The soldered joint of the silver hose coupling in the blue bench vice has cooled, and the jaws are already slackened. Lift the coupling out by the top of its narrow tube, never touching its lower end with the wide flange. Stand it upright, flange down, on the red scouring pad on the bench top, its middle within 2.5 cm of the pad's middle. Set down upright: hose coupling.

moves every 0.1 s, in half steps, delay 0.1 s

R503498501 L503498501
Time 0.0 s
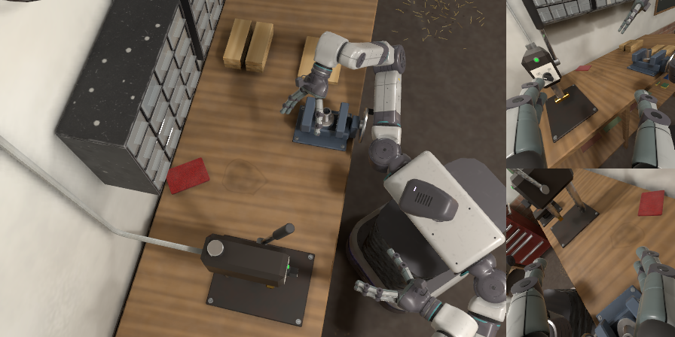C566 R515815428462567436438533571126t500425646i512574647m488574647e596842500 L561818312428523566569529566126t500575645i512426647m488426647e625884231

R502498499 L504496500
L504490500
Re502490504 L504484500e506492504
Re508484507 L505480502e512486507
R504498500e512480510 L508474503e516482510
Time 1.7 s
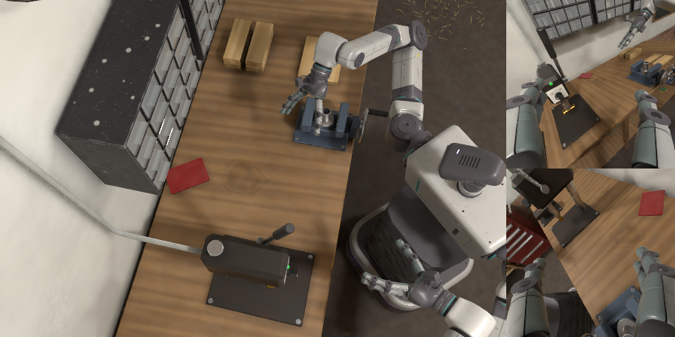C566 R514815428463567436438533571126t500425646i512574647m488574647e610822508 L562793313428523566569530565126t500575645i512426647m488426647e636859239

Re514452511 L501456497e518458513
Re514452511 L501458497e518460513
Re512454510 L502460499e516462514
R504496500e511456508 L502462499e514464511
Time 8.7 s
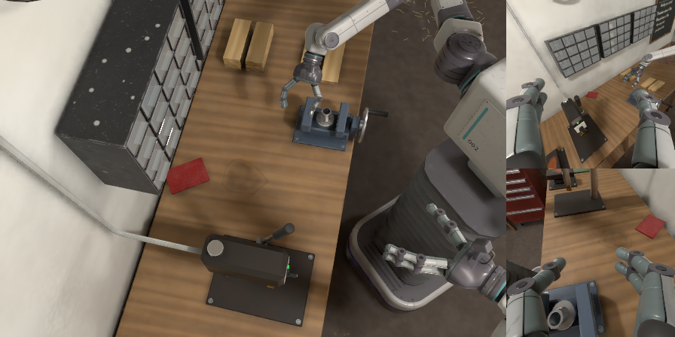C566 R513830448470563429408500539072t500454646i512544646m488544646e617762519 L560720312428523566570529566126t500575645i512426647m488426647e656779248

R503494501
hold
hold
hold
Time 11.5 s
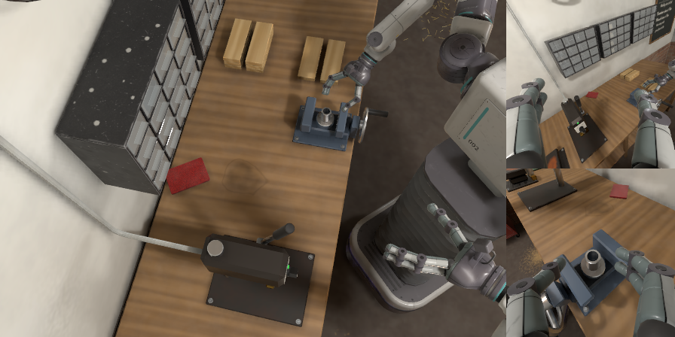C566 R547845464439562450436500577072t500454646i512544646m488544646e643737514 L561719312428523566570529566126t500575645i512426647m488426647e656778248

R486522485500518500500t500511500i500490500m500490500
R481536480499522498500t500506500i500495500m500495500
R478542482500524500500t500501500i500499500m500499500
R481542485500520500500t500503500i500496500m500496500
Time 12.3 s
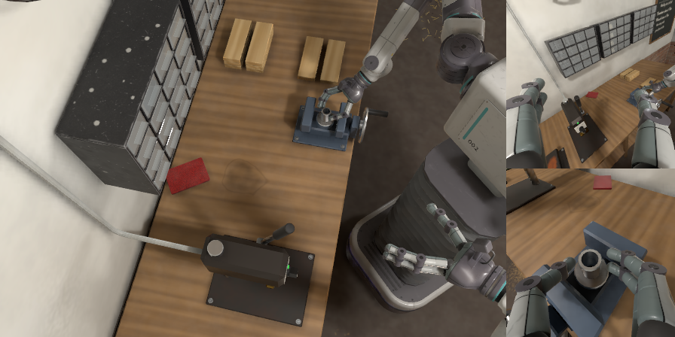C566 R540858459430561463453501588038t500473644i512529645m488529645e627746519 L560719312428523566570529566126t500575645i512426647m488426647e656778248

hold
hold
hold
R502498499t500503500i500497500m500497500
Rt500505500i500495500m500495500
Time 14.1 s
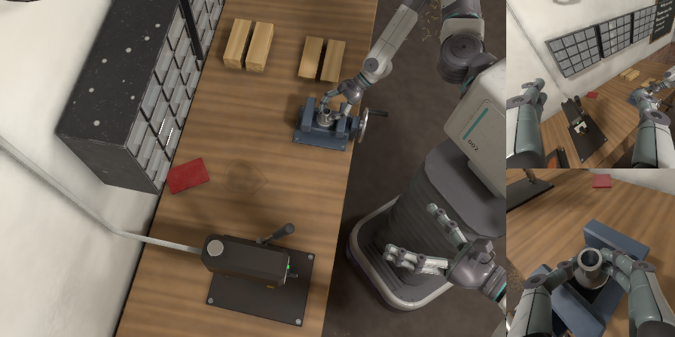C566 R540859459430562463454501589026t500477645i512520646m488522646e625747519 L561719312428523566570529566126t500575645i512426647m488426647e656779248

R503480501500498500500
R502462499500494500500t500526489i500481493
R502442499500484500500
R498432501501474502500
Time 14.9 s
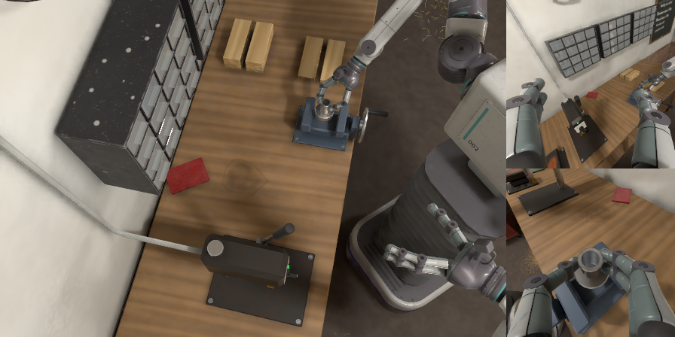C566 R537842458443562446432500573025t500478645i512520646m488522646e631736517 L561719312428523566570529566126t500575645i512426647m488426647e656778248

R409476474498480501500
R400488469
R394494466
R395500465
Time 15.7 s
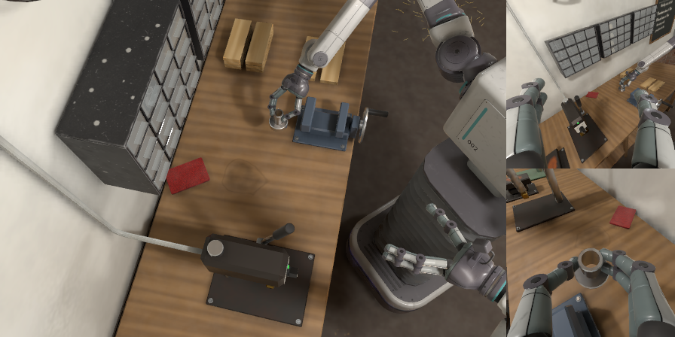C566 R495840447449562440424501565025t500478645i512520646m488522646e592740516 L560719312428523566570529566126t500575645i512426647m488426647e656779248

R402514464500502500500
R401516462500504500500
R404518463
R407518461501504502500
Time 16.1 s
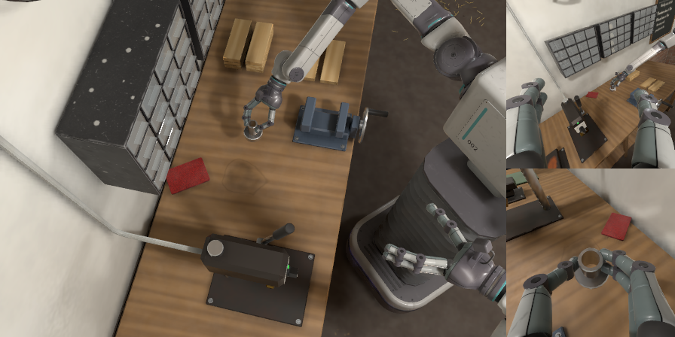C566 R473845439448562441425501566025t500478645i512520646m488522646e573748509 L560719312428523566570529566126t500575645i512426647m488426647e656778248

R404520460501506502500
R406522459501510502500
R407522457501514502500
R406522455501518502500
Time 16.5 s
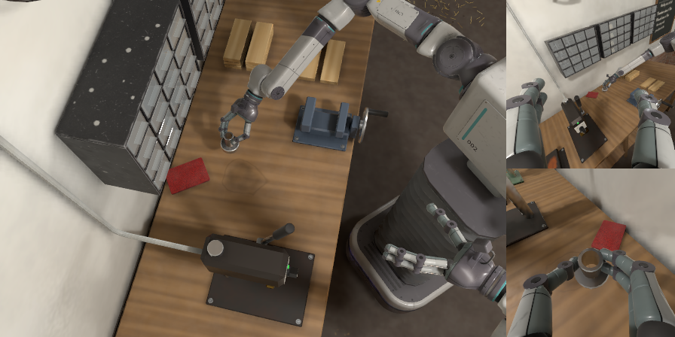C566 R452850431446562443429501570025t500478645i512520646m488522646e561761500 L560719312428523566570529566126t500575645i512426647m488426647e656778248

R405524453501522502500
R407522452501526502500
R408522450501532502500
R407524452499536503500
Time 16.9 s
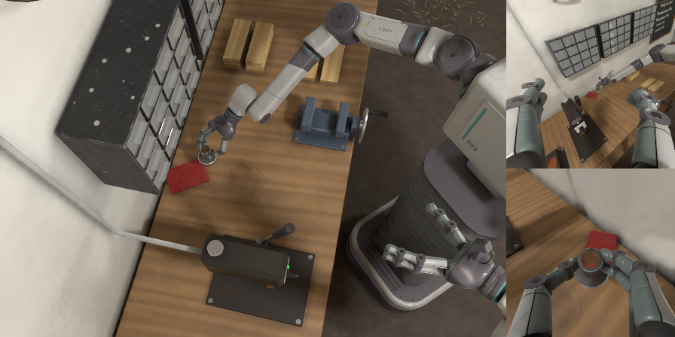C566 R432856422437562453441501581025t500478645i512520646m488522646e550774485 L560719312428523566570529566126t500575645i512426647m488426647e656778248

R421530461499536503500
R437530467501532502500
R462528481503522501500
R479520488502512504500
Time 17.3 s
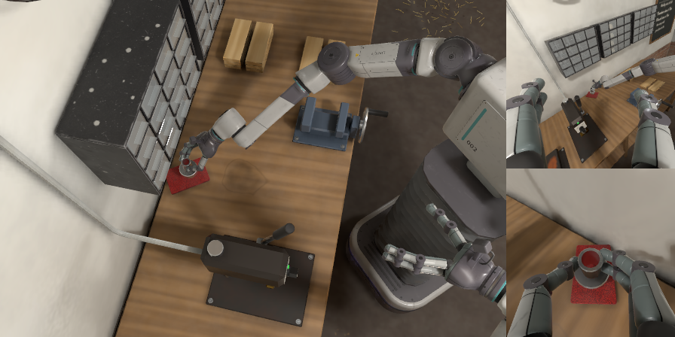C566 R415864414428562469461501592025t500478645i512520646m488522646e544791462 L560719312428523566570529566126t500575645i512426647m488426647e656778248

R493508499502506504500
hold
R504492503
hold
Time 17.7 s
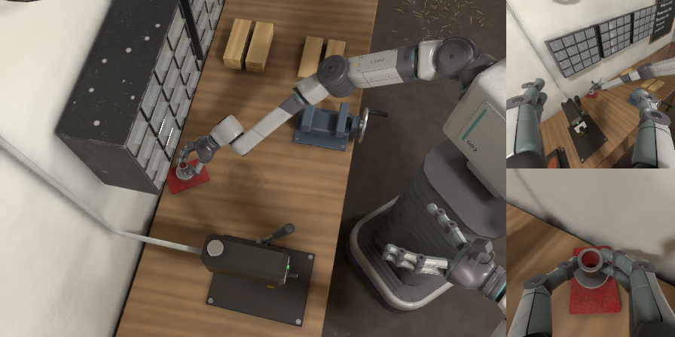C566 R413867414426562472465500593025t500478645i512520646m488522646e543795454 L561719312428523566570529566126t500575645i512426647m488426647e656778248

hold
hold
R506492499
R506490499
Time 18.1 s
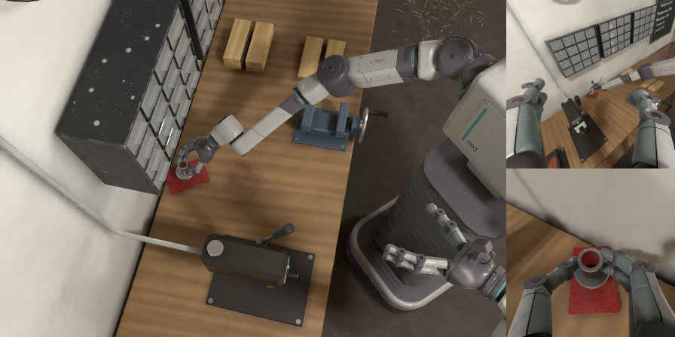C566 R413867414426562472465500593025t500478645i512520646m488522646e543795453 L560719312428523566570529566126t500575645i512426647m488426647e656778248

hold
hold
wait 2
R506506499
R506516499
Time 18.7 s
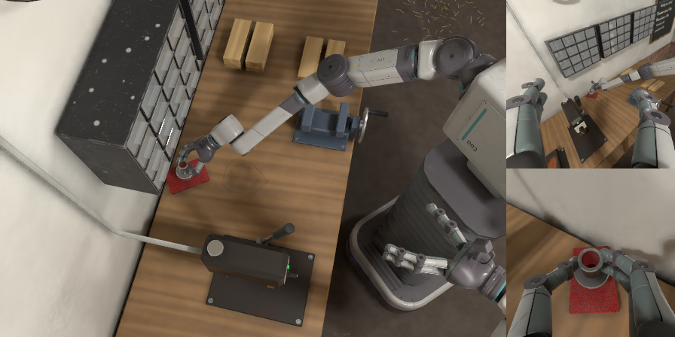C566 R413866414426562472465500594025t500478645i512520646m488522646e543795454 L560719312428523566570529566126t500575645i512426647m488426647e656778248

R506520499
R504514498
R504510500
R504504500
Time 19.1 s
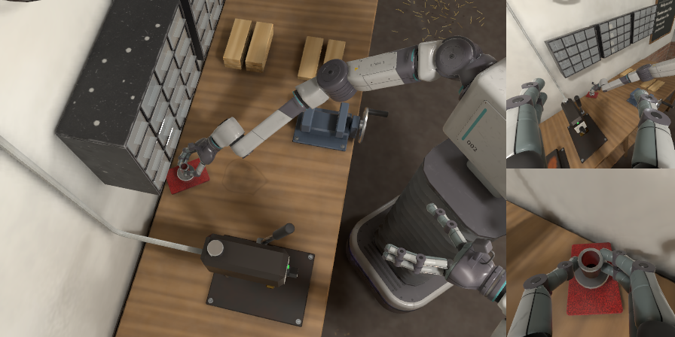C566 R413871414426562472464500593025t500478645i512520646m488522646e543796450 L560719312428523566570529566126t500575645i512426647m488426647e656778248

R504498500
hold
hold
hold
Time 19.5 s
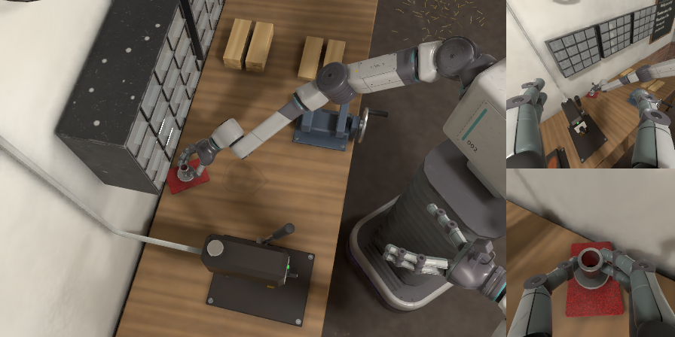C566 R413872414426561472465500593025t500478645i512520646m488522646e543796448 L561719312428523566570529566126t500575645i512426647m488426647e656778248

R504498500t500513496i500490497m500489497
Rt500501500i500499500m500499500
Rt500499500i500501500m500501500
R507496501t500499500i500502500m500502500
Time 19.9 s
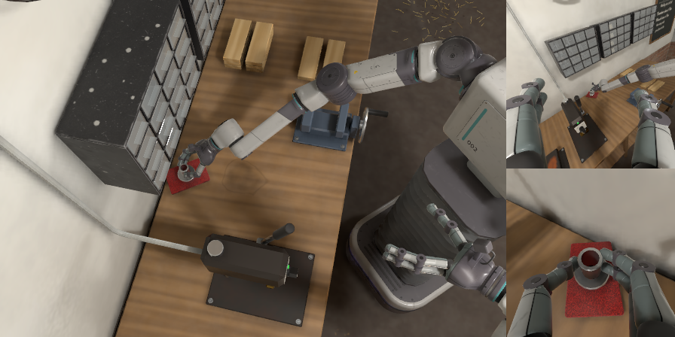C566 R413872414426562472464500593028t500477645i512521647m488523647e543796448 L560719312428523566570529566126t500575645i512426647m488426647e656778248

Rt500499500i500502500m500502500
Rt500498500i500502500m500502500
Rt500491500i500510500m500508500
Rt500484500i500515500m500513500
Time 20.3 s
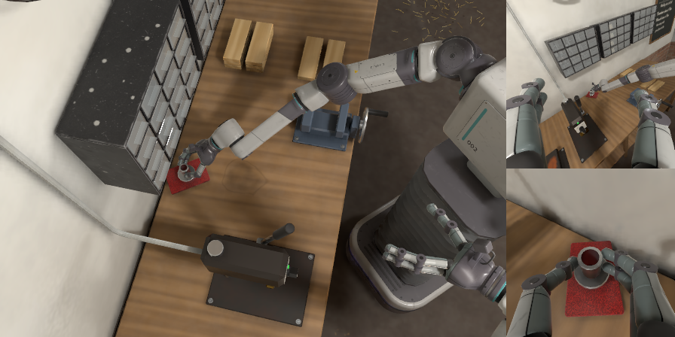C566 R413872414426562472465500594032t500474645i512523647m488525647e543796448 L560719312428523566570529566126t500575645i512426647m488426647e656778248

Rt500482500i500519500m500517500
Rt500486500i500515500m500514500
hold
Rt500497500
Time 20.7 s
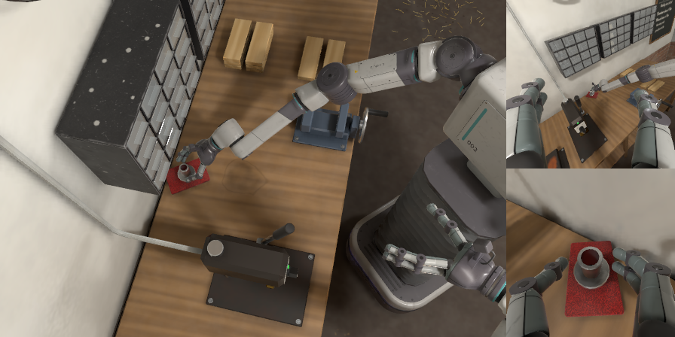C566 R413872414426562472465500594068t500456646i512542647m488542647e543796448 L560719312428523566570529566126t500575645i512426647m488426647e656778248

hold
hold
R509486500
R515468504
R523444511
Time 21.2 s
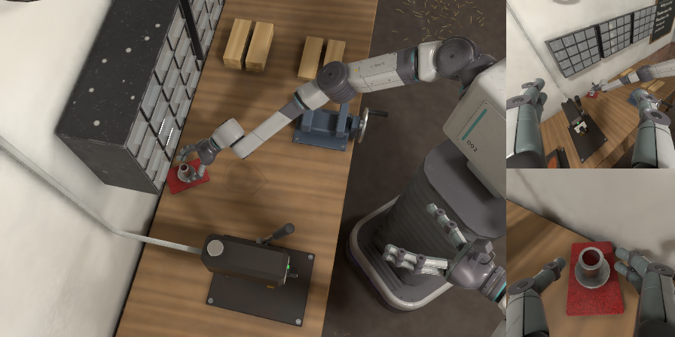C566 R414871414426562472465500593072t500455646i512544647m488544647e543796449 L560719312428523566570529566126t500575645i512426647m488426647e656778248

R534424514
R542414517
R546418517e517462588
R543430514
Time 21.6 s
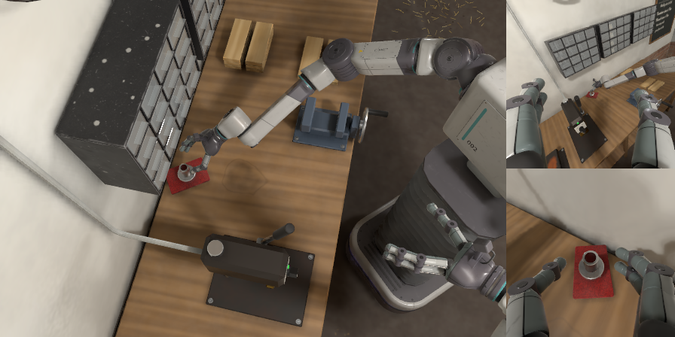C566 R421856417426562472465500594072t500455646i512544647m488544647e548794468 L561719312428523566570529566126t500575645i512426647m488426647e656778248

R534450510
R522468505
R512484501
hold
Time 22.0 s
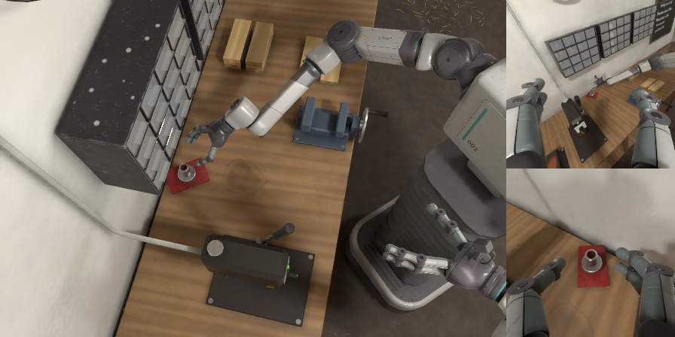C566 R426847419426562472465500594072t500455646i512544647m488544647e551787479 L561719312428523566570529566126t500575645i512426647m488426647e656778248

hold
hold
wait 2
R503498501
hold
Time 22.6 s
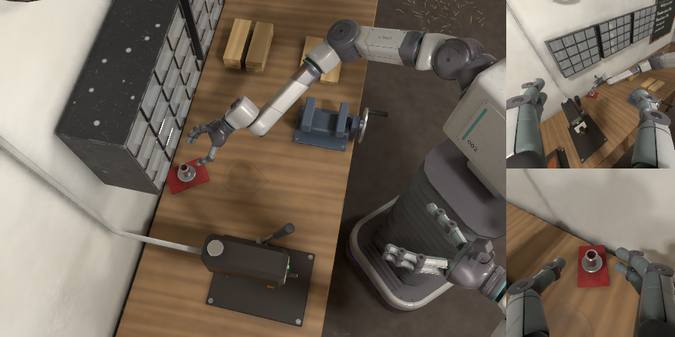C566 R426847419426562472465500593072t500455646i512544647m488544647e552787480 L560719312428523566570529566126t500575645i512426647m488426647e656778248

hold
hold
hold
hold
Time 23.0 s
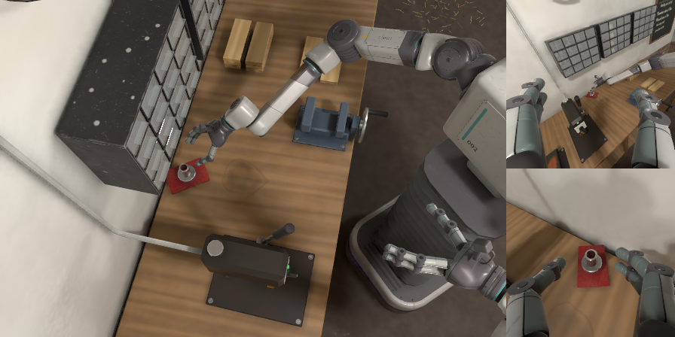C566 R426847419426562472465500593072t500455646i512544647m488544647e552787480 L560719312428523566570529566126t500575645i512426647m488426647e656778248

hold
hold
hold
hold
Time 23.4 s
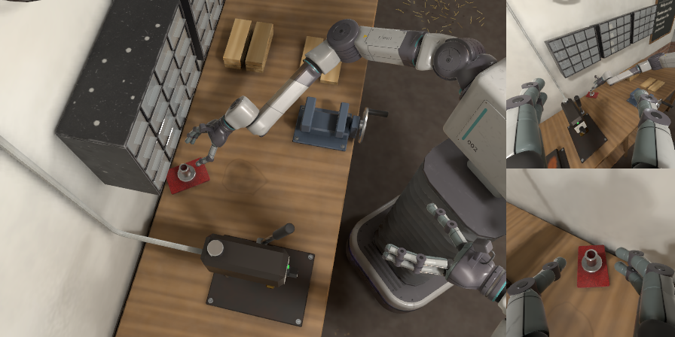C566 R426847419426562472465500593072t500455646i512544647m488544647e552787480 L560719312428523566570529566126t500575645i512426647m488426647e656778248

done
